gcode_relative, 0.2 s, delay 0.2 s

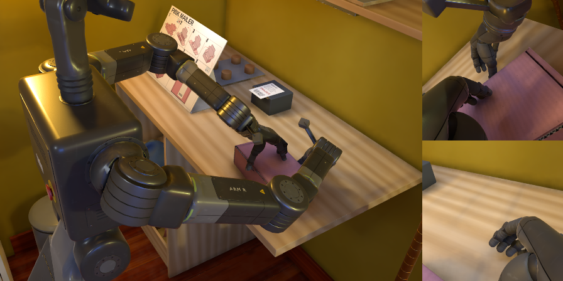R 664 0 944, -8 58 -81, 99 14 -1, 62, tips 15 8 124, 21 85 125, 4 85 125, -13 85 121, -27 87 109. L 516 16 982, 5 -1 -100, -99 12 -5, 96, tips 15 13 123, 21 -106 124, 4 -111 125, -13 -107 122, -28 -104 102. Base. Camera -185 -773 1797, 44 69 -58, 86 -51 4

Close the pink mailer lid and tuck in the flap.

T1 G91 G1 X0.0 Y0.0 Z0.0 A0.0 B0.0 C0.0 S63.4
T1 M100 (thumb) 0.4 1.1 0.1
T2 G91 G1 X-31.4 Y2.9 Z-2.4 A-0.3 B-2.1 C0.0 S96.0
T2 M100 (middle) -1.0 -5.0 -1.1
